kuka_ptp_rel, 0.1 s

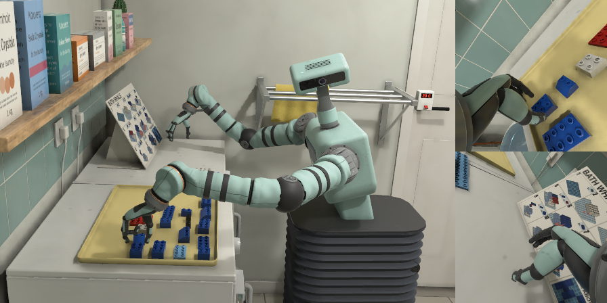R joints 65 48 17 72 98 -129 16, 640 -413 927, -1 0 -100, 86 51 -1, 64, tips 13 1 104, 18 78 105, 3 78 105. L joints 79 76 -49 63 102 -71 27, 689 470 898, 0 0 -100, -100 -2 0, 24, tips 13 -14 105, 13 -64 105, 5 -37 62. Torso joints 127. Base. Camera 497 1695 1527, -3 -95 -30, -100 2 4

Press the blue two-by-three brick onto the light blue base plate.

R: GRIP(64.3)
